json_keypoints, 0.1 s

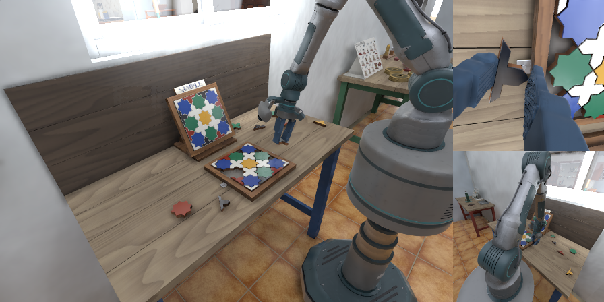R 365 304 77, -2 23 -97, -9 97 23, 33. Base. Camera -362 837 611, 77 -32 -55, -40 -91 -4
{"arm": {"points": [367.5, 276.6, 194.0, 367.4, 278.7, 71.2, 362.4, 329.8, 83.4]}, "base": [0.0, 0.0, 0.000]}

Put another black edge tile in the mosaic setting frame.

{"arm": {"points": [347.2, 315.8, 189.4, 344.1, 323.6, 67.7, 334.2, 364.5, 78.4]}, "base": [0.1, -0.2, 0.000]}
